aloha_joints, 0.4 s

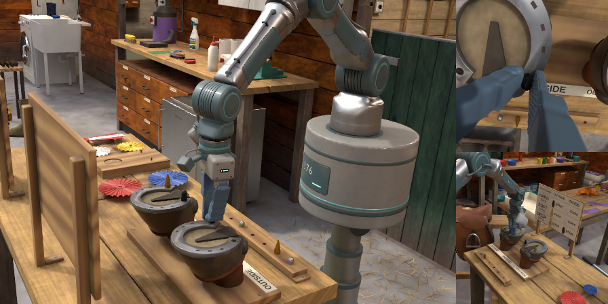R joints -27 51 77 -1 52 -152, 625 296 137, 0 -1 -100, -2 -100 1, 12. Torso joints 341. Base. Camera 1004 1180 622, -40 -85 -34, -91 40 5
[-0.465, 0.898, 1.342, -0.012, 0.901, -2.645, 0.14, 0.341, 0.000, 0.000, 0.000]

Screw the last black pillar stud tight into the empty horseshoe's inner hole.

[-0.469, 0.889, 1.359, -0.009, 0.888, -1.998, 0.09, 0.341, 0.000, 0.000, 0.000]
